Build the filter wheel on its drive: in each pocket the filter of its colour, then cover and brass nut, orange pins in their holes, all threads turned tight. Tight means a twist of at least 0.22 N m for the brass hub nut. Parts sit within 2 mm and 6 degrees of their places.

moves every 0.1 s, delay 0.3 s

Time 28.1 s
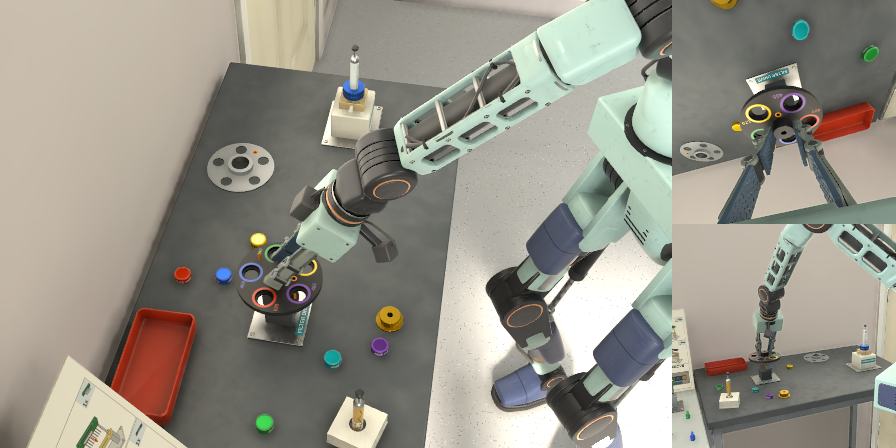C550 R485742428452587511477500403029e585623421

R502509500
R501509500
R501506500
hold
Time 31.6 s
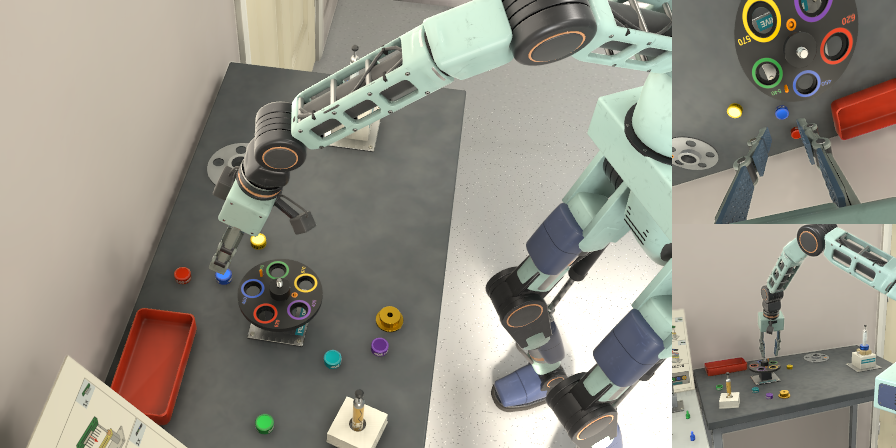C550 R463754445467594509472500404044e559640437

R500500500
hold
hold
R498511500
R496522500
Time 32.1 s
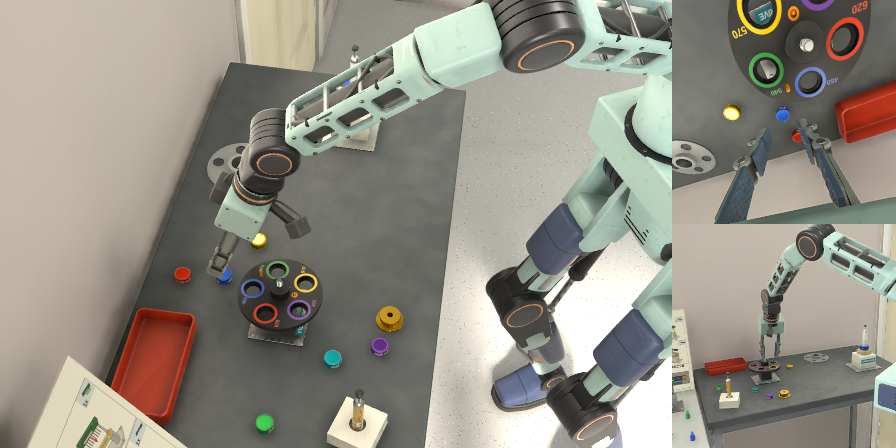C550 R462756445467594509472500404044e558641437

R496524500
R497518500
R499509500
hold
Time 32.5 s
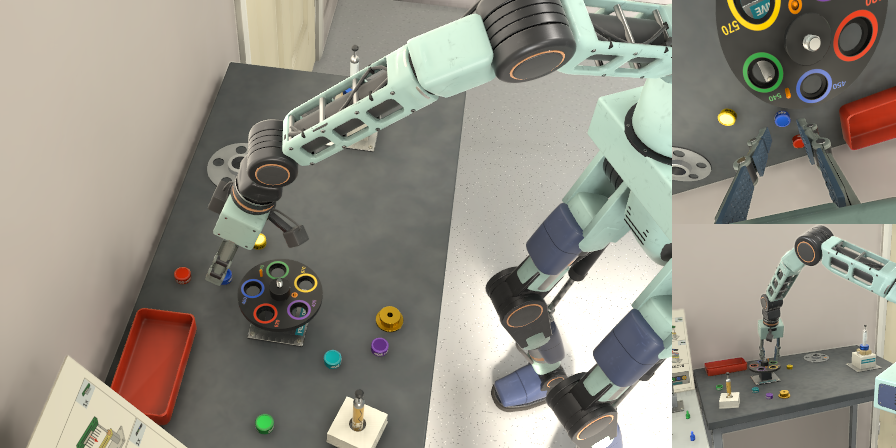C550 R461763445468594510472500404044e555646437

hold
hold
R499500500499500500476
hold
R500500501500500500500
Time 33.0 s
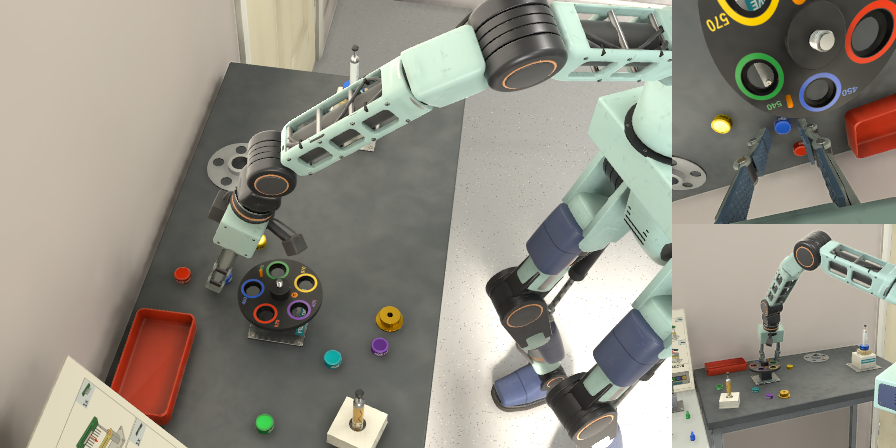C550 R461766445467594509472500404044e554648437

hold
hold
R500500500
hold
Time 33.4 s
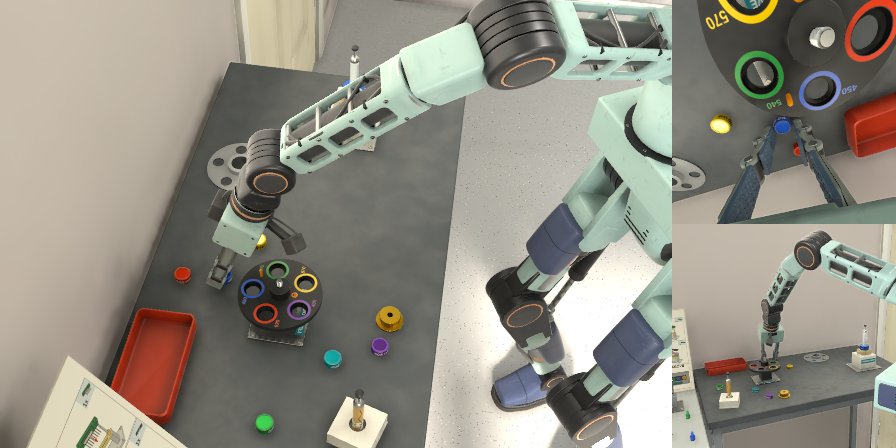C550 R460766446467594509472500404025e554648438

hold
R500494500
R500486500500499500500
R501474498500492500500
R503466496500485500500
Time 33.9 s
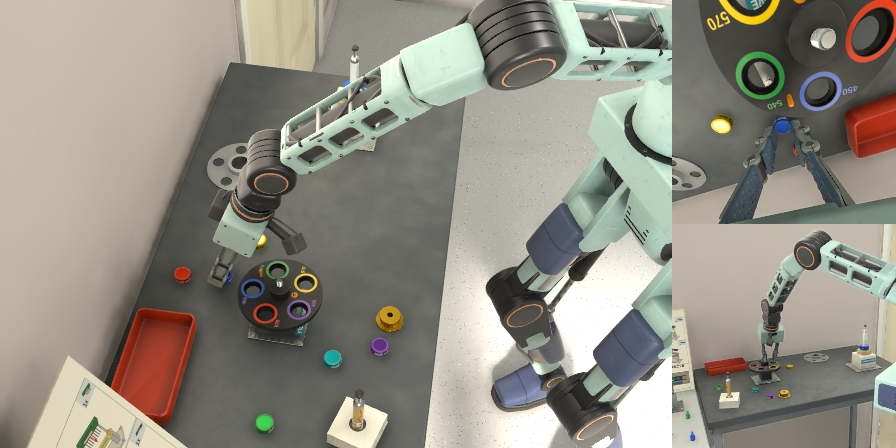C550 R460765446467594509472500404024e554647438

R506462493500479500500
R511465487500475499500
R516473482500473499500
R519481477500473499500
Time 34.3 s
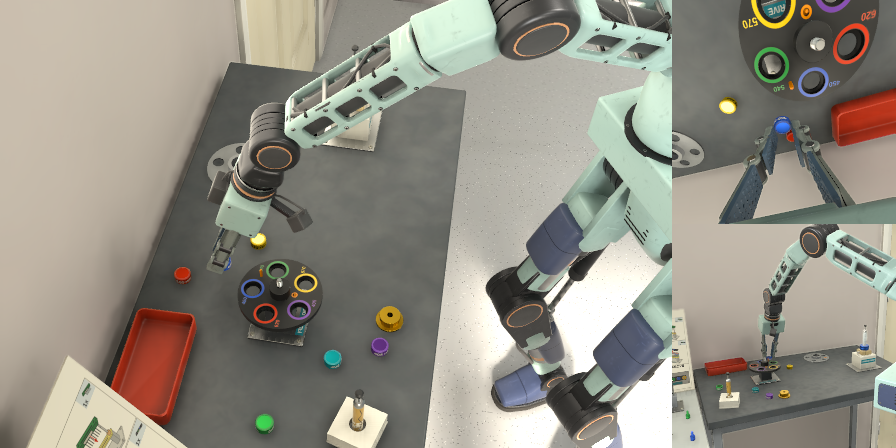C550 R462751444465594502492500400024e558635444

R521490475499476500500
R519499477499481499500
R513507484500487499500
R507511491500493500500
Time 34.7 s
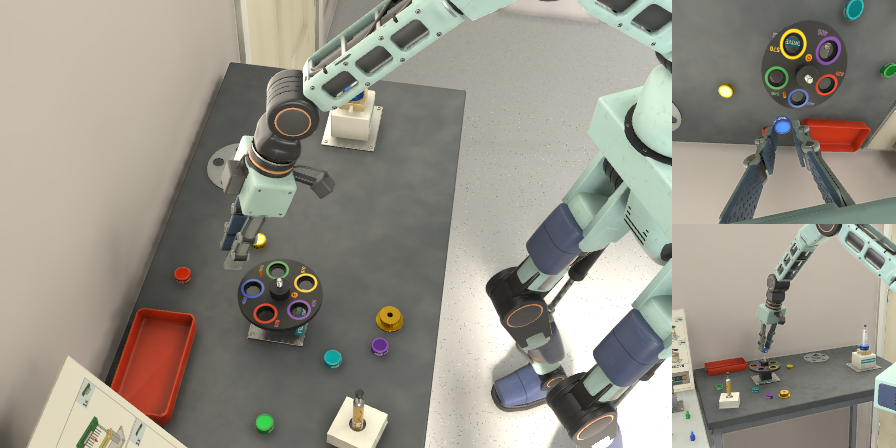C550 R470742434467594489531500405024e563625452

R503509497
hold
hold
hold
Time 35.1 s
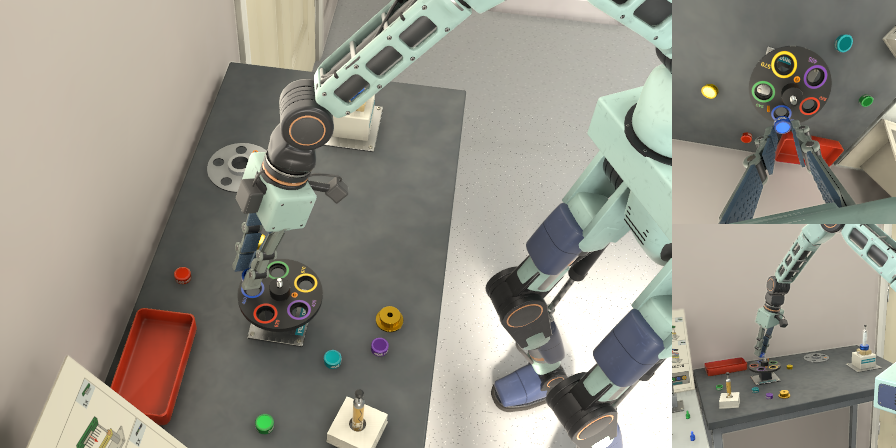C550 R474745430469594485543500410024e562625454

hold
R500508500
R500514500
R500514500
R500508500
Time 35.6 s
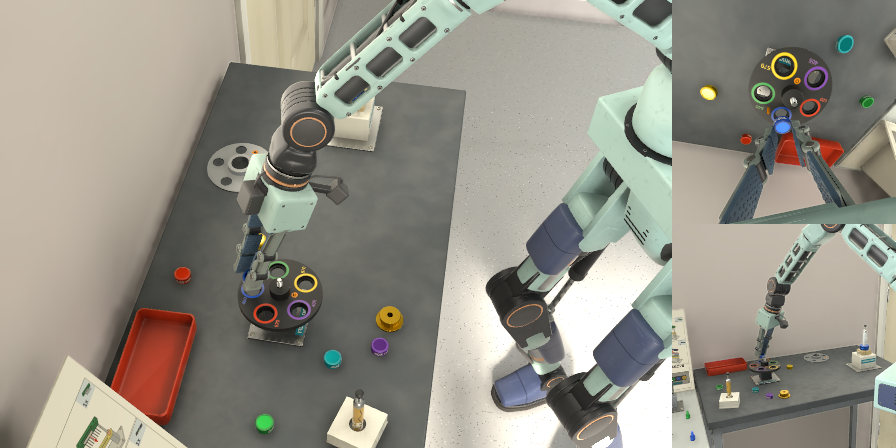C550 R474746430469594485543499409024e562625454

R500505500
R500504500
R500502499
hold
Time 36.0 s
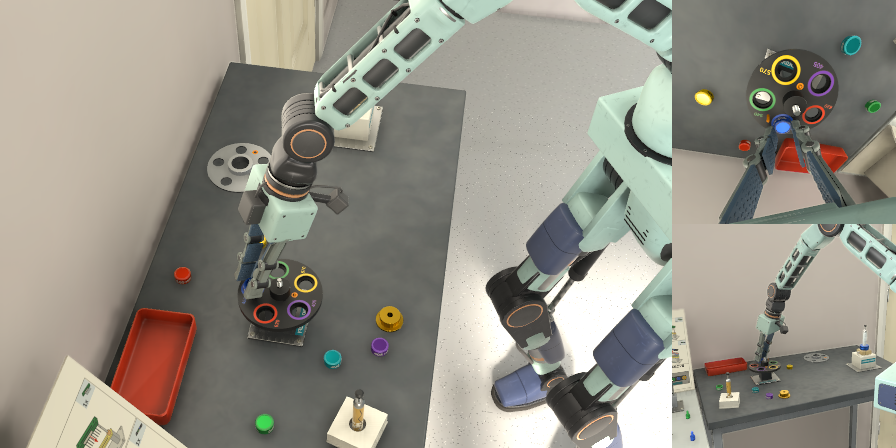C550 R474751430469594485542499409024e560628454

hold
R500501500500500499510
R500501500500500499507
hold
hold
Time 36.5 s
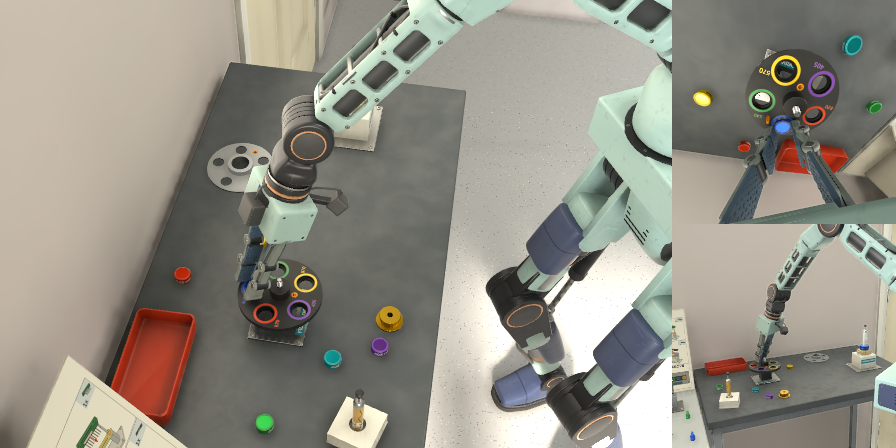C550 R474752430469594485542499409024e560628454

R500501500
hold
hold
R500493500500500500512
R500485502
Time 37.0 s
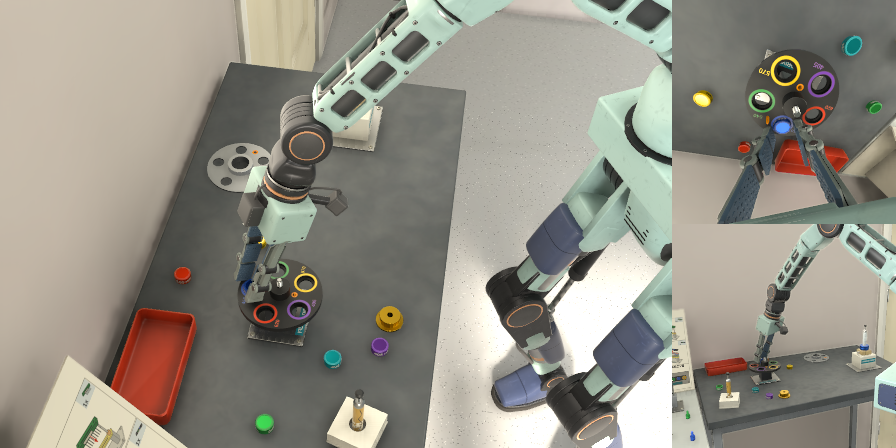C550 R474752430470594485542499409031e560628454

R501479509500502501500e511486501
R503479521500504503500e514482506
R505484534499507505500
R506492546498510506500
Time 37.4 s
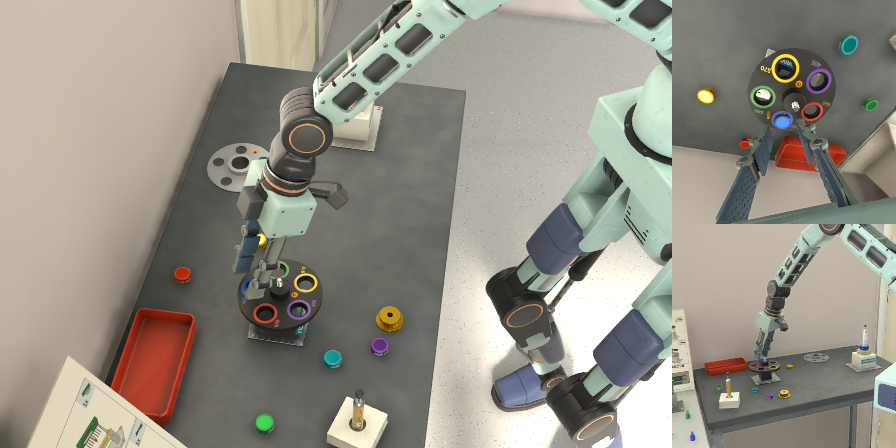C550 R474746432469594485541499409043e562625454

R506500549498511506500
R505506546498511506500
R503513538499509506500
R501520530499508505500
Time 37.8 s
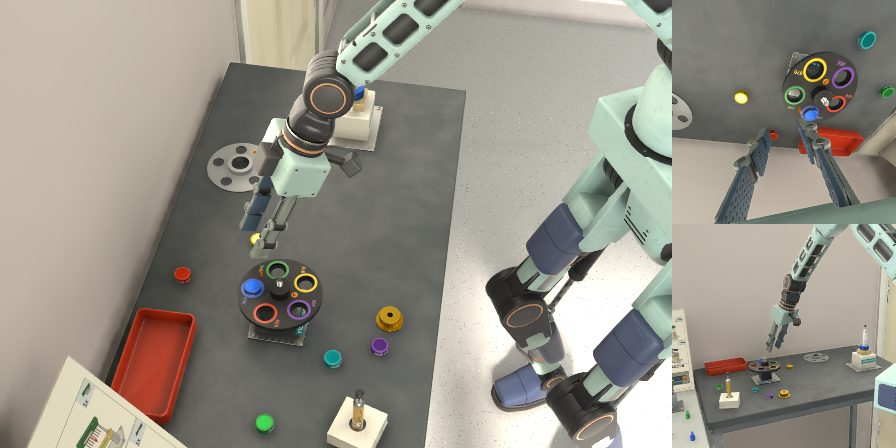C550 R476742449459591488529500404043e567617463

R500524520499506504500
R498523510499504503500
R498519504499502502500
R498514501
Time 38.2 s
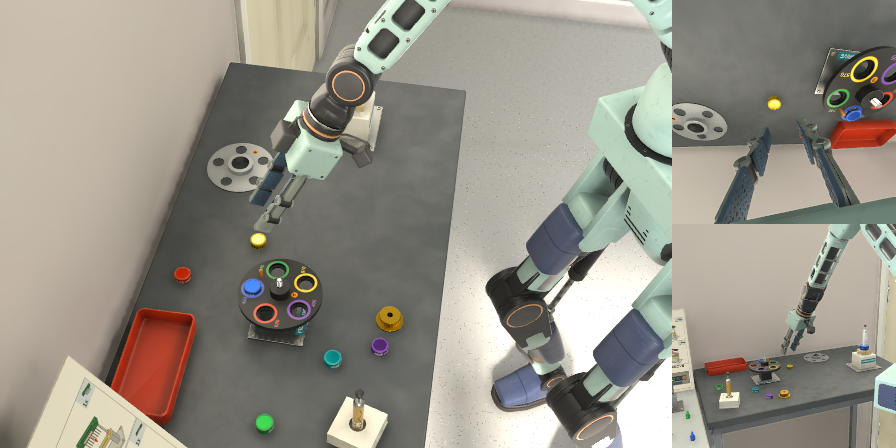C550 R477750463451587492517500401043e564619474

R499507501500501500500
hold
hold
hold
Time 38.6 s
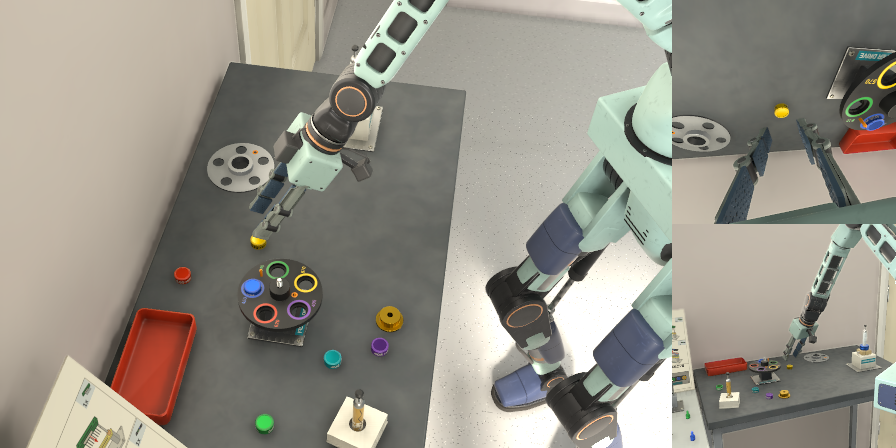C550 R476756464450586492515500401043e561624477

hold
hold
R497511499
R494521499
R494524499
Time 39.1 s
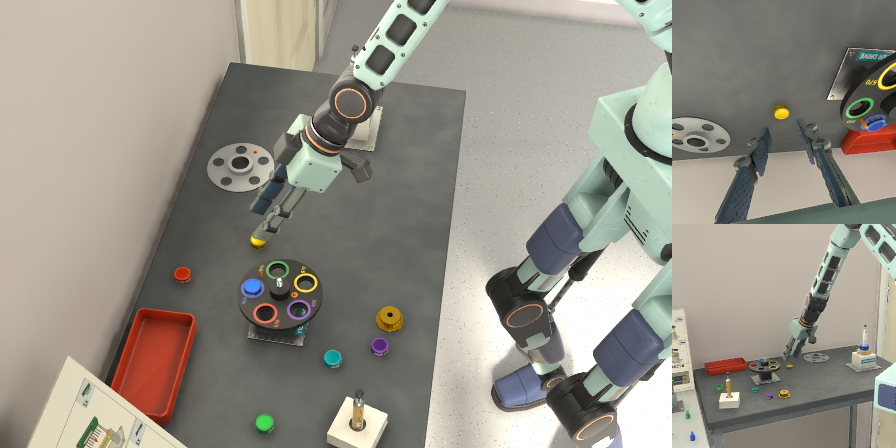C550 R476756464450586492514500401043e561624476

R495517499
R498509499
hold
hold
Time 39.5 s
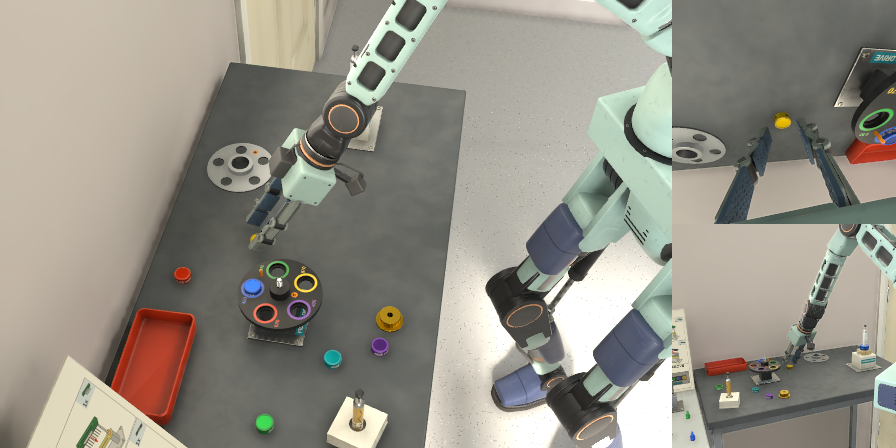C550 R474765463450586492514500401043e556630477

hold
R500500500500500500476
hold
hold
hold
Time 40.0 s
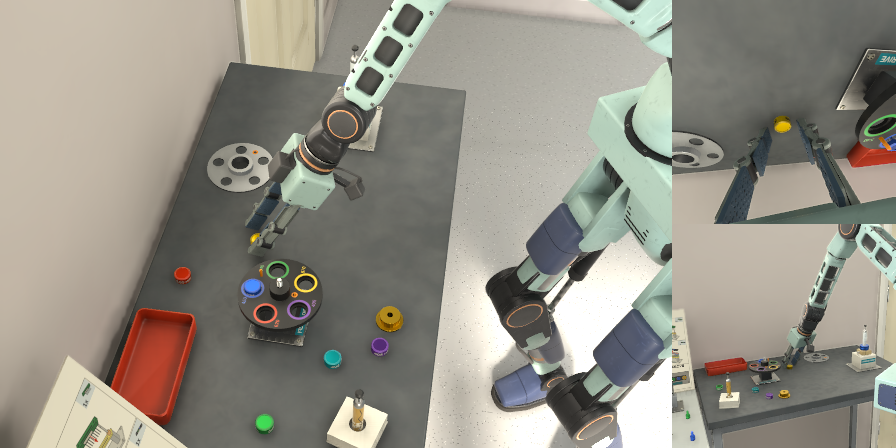C550 R474765463450586492514500401043e555631477

hold
hold
hold
hold
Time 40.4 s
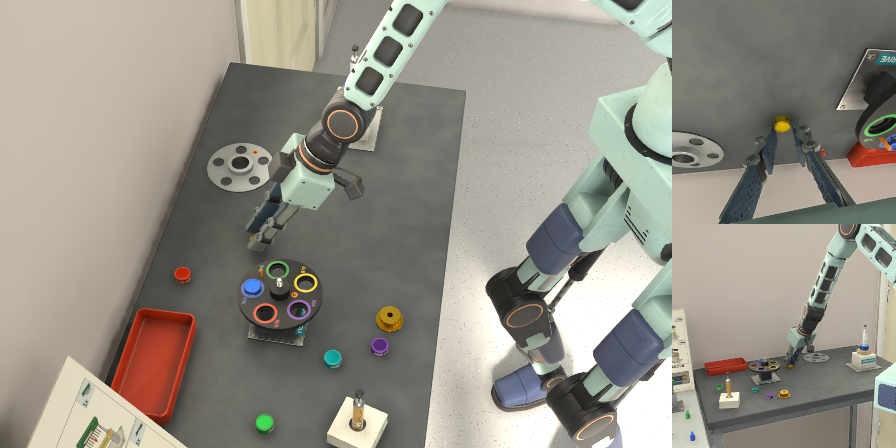C550 R474765463450586492514500401025e555631477

R500494500
R500486500
R502476498500498500500
R505468494500496500500
R511462484500494500500
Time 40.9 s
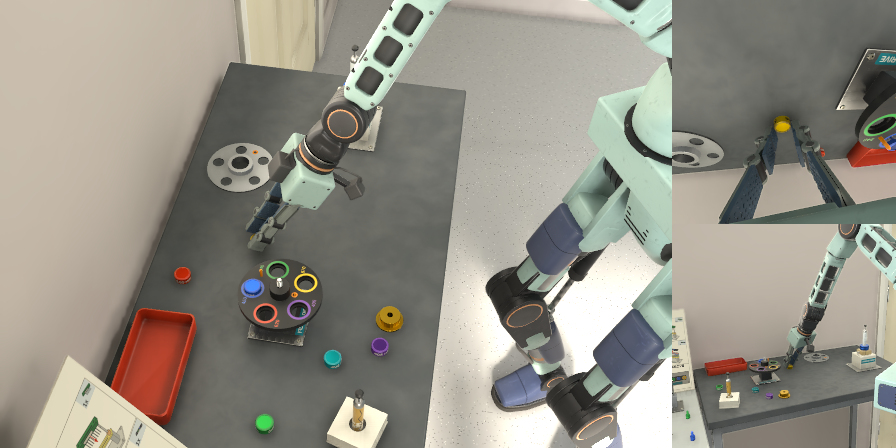C550 R474764463450586492514500401024e557629477

R517462473500492500500
R523472464500490499500
R527481459500489499500
R526490461500491500500
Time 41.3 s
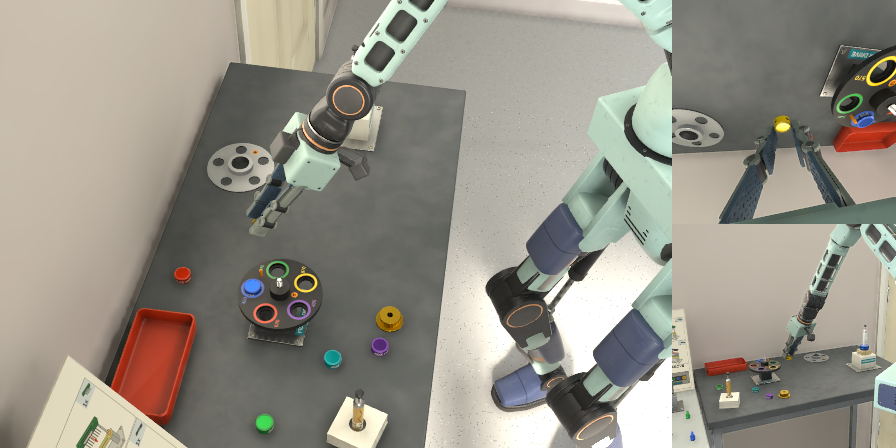C550 R477749458450586489521500402024e566618475

R523495466500493500500
R519501472500494499500
R515505477500496500500
R509509485500498500500
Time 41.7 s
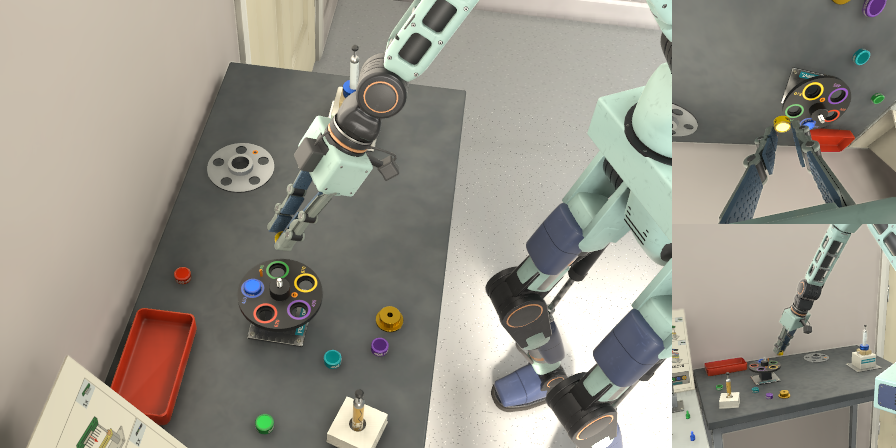C550 R487742444452586483534500406024e572612471

R505511492
R502508497499499500500
hold
hold
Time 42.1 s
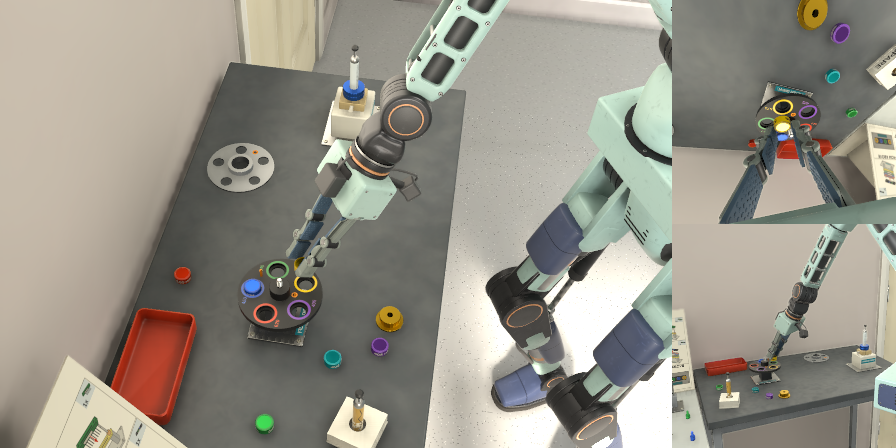C550 R494744434453586480539501408024e573612466

hold
hold
R500507500
R500514500
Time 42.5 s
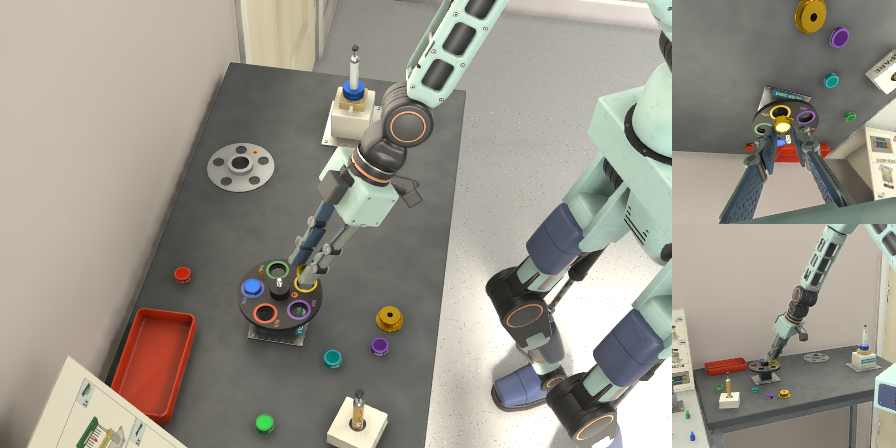C550 R494746433453586479540500408024e572613468

R499514500
R500509500
R500505500
R500505500
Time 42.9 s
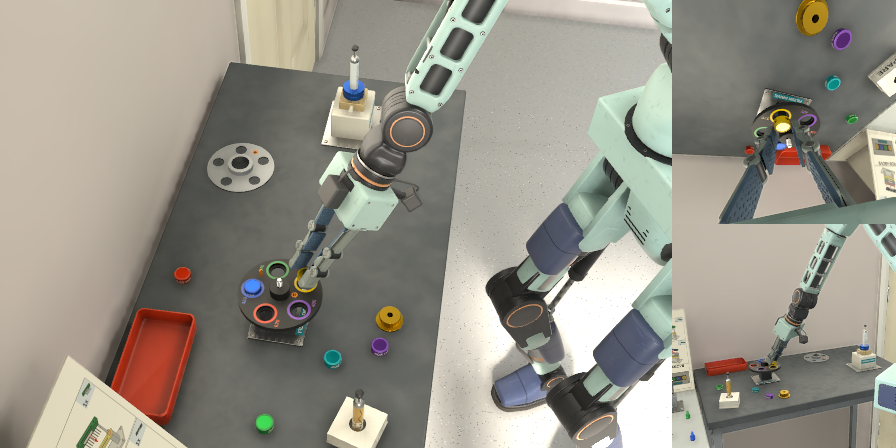C550 R494749433453586479540500408024e569615468

hold
hold
R500501500501500500510
R500501500501500500507
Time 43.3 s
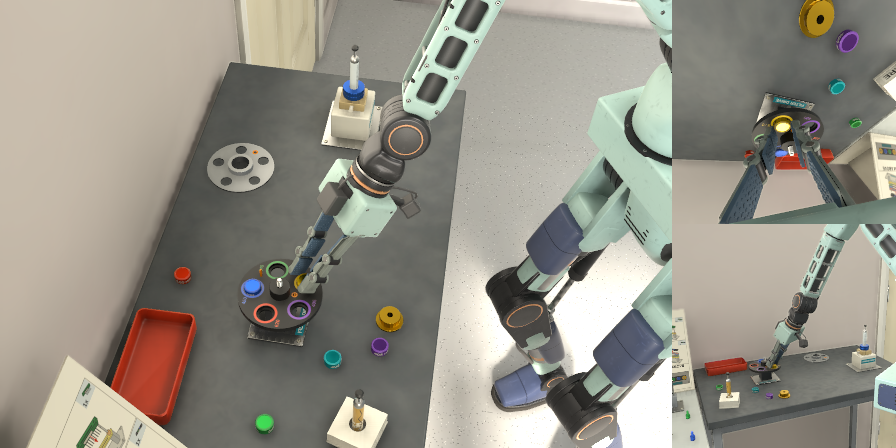C550 R494752433453586479540500408024e567617468

hold
hold
hold
hold
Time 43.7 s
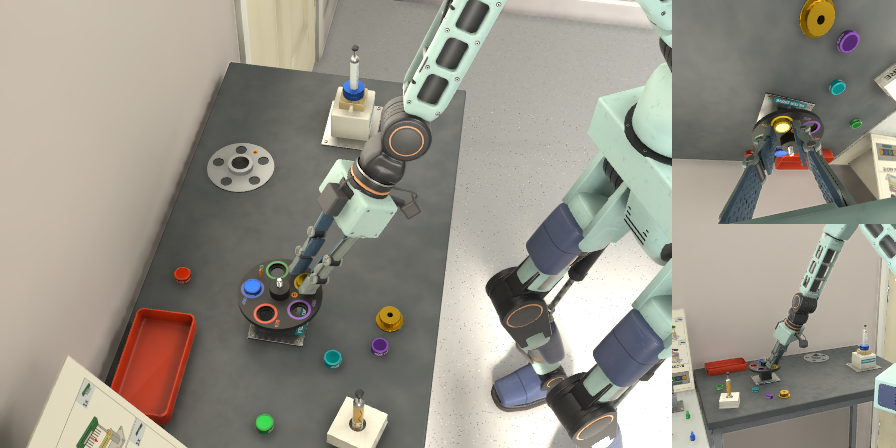C550 R494752433453586480540500408032e568616467

R500493500500500500512
R499484501
R494474502500501500500
R486471505500502500500
R470476509500503500500
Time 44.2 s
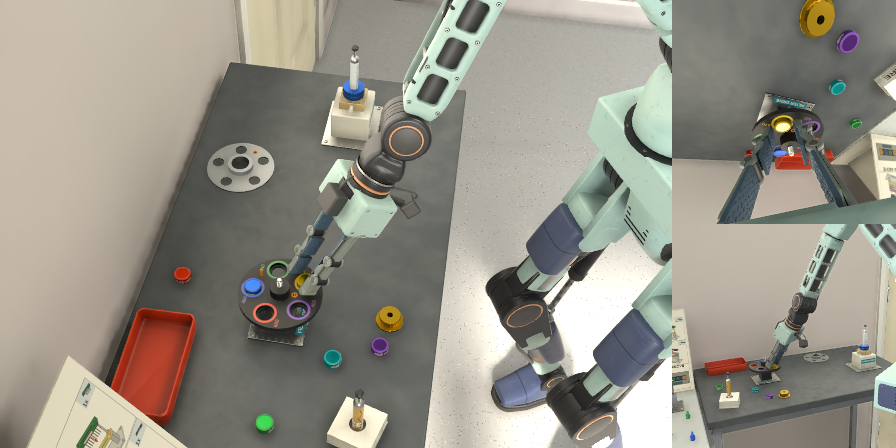C550 R494750433453586480540500408035e570615467

R455484514499504501500
R448496516499506501500
R447504517500506502500
R449510515500506502500
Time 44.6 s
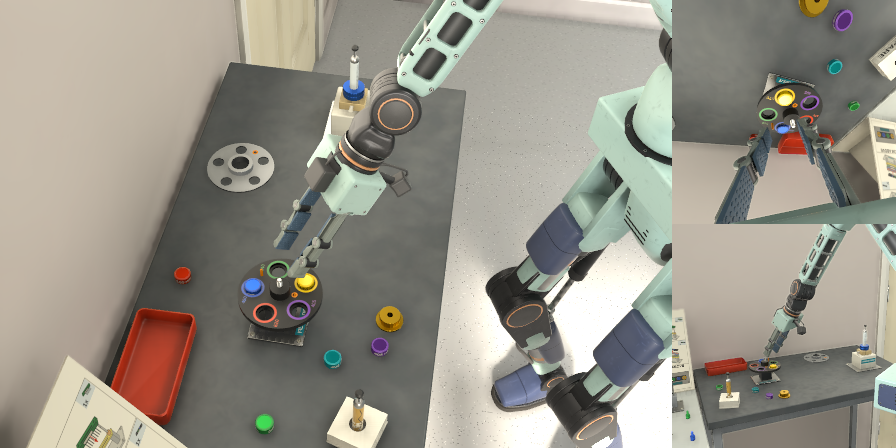C550 R487740435452586481538500407044e573612466

R453515515499506502500
R460520512499505502500
R468523510500504502500
R477524505500503502500
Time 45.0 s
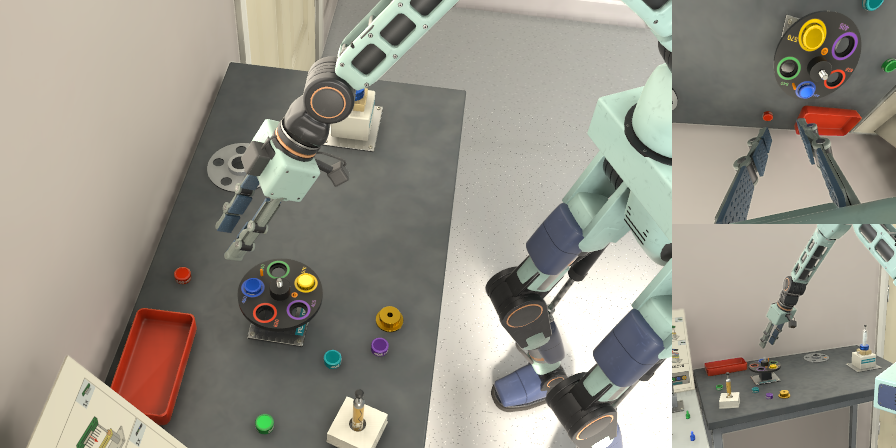C550 R465740442450585484530500405044e563621464

R485523502
R491520502500501501500
R495515501500501501500
R498508500
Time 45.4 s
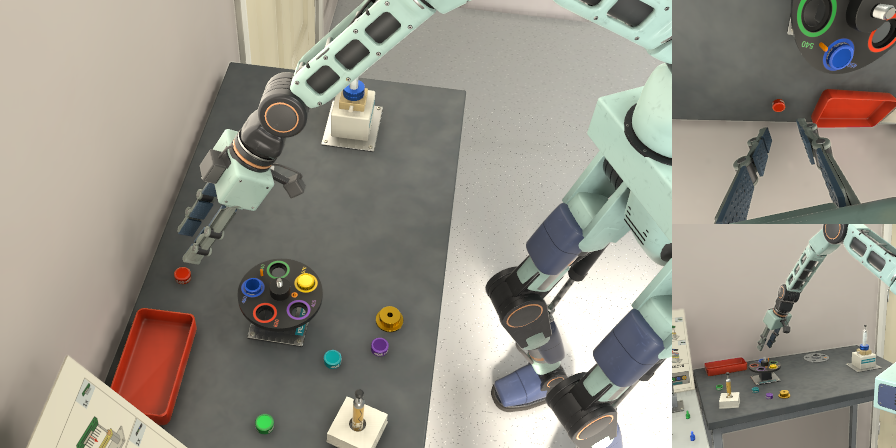C550 R449751446448584487524500403044e552637463

hold
hold
hold
hold
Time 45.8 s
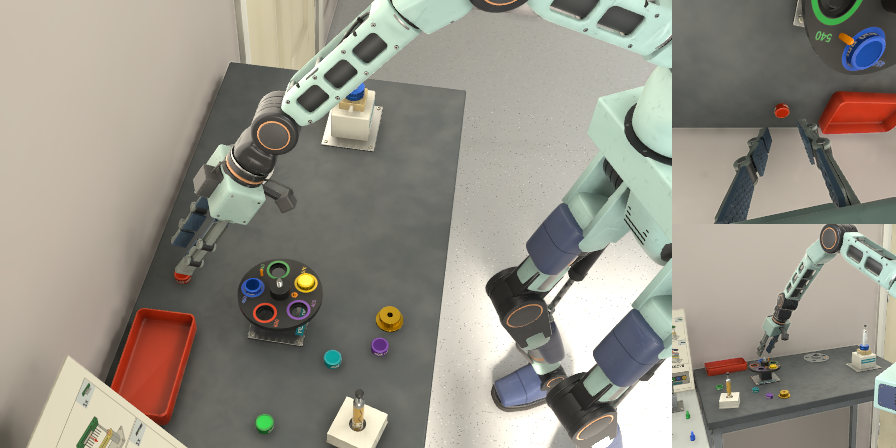C550 R447756447447584487523500403044e550640463

R497511499
R495521498
R494524498
R495516498
